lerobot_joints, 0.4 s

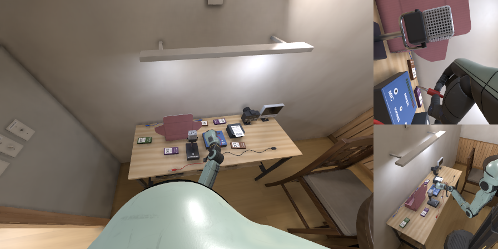R joints 38 0 98 36 -34 -83, 589 -317 160, 45 -59 -67, 89 31 33, 1, tips 22 41 128, 24 68 130, 8 54 76, -14 52 67. Torso joints 771. Base. Camera 105 -15 947, 63 -12 -77, -19 -98 0
{"j1.pos": 38.4, "j2.pos": -0.4, "j3.pos": 98.1, "j4.pos": 36.2, "j5.pos": -34.2, "j6.pos": -83.3, "grip.pos": 1, "thumb_x.pos": 22.1, "thumb_y.pos": 41.0, "thumb_z.pos": 128.0, "index_x.pos": 24.4, "index_y.pos": 68.5, "index_z.pos": 130.4, "middle_x.pos": 8.2, "middle_y.pos": 54.2, "middle_z.pos": 76.1, "ring_x.pos": -13.7, "ring_y.pos": 51.7, "ring_z.pos": 67.1, "t1.pos": 771.3, "forward.pos": 0.0, "left.pos": 0.0, "turn_left.pos": 0.0}

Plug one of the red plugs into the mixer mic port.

{"j1.pos": 41.9, "j2.pos": 3.5, "j3.pos": 94.0, "j4.pos": 51.9, "j5.pos": -45.5, "j6.pos": -114.4, "grip.pos": 0, "thumb_x.pos": 24.2, "thumb_y.pos": 49.8, "thumb_z.pos": 124.3, "index_x.pos": 26.1, "index_y.pos": 60.1, "index_z.pos": 125.8, "middle_x.pos": 8.2, "middle_y.pos": 53.6, "middle_z.pos": 76.0, "ring_x.pos": -13.7, "ring_y.pos": 51.6, "ring_z.pos": 67.3, "t1.pos": 771.3, "forward.pos": -0.1, "left.pos": 0.0, "turn_left.pos": 0.0}
